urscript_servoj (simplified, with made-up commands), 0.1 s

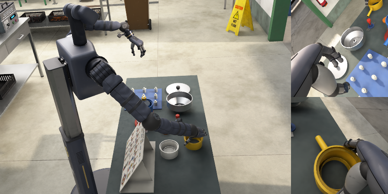R joints 29 41 -56 52 111 -26 -41, 545 -324 40, -5 31 -95, 97 23 3, 96, tips 15 -26 114, 21 117 118, 4 116 119, -12 117 115, -29 117 92. L joints 92 69 -103 90 119 -51 -47, 540 342 365, -2 -2 -100, -57 82 0, 47, tips 15 -15 124, 24 -78 126, 6 -78 126, -10 -40 66, -21 -39 60. Torso joints 849. Base. Camera -337 -1480 1336, 37 74 -55, 87 -49 -7
right: servoj([0.5068, 0.7226, -0.9763, 0.9105, 1.9419, -0.4491, -0.7239])
right: rq_move(0)
right: set_thumb([0.015, -0.026, 0.114])
right: set_index([0.021, 0.117, 0.118])
right: set_middle([0.004, 0.116, 0.119])
right: set_ring([-0.012, 0.117, 0.115])
right: set_little([-0.029, 0.117, 0.092])
left: servoj([1.6003, 1.2079, -1.7982, 1.5676, 2.0686, -0.8885, -0.8167])
left: rq_move(129)
left: set_thumb([0.015, -0.015, 0.124])
left: set_index([0.024, -0.078, 0.126])
left: set_middle([0.006, -0.078, 0.126])
left: set_ring([-0.010, -0.040, 0.066])
left: set_little([-0.021, -0.039, 0.060])
set_torso([0.849])
set_base([0.000, 0.000, 0.0000])

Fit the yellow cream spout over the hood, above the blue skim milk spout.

right: servoj([0.5019, 0.7131, -0.9686, 0.8950, 1.9454, -0.4512, -0.7408])
right: set_thumb([0.015, -0.021, 0.117])
right: set_index([0.021, 0.116, 0.118])
right: set_middle([0.004, 0.112, 0.122])
right: set_ring([-0.012, 0.112, 0.118])
right: set_little([-0.029, 0.114, 0.095])
left: servoj([1.6004, 1.2074, -1.7985, 1.5678, 2.0680, -0.8883, -0.8156])
left: set_ring([-0.010, -0.040, 0.065])
set_base([0.000, 0.000, -0.0002])
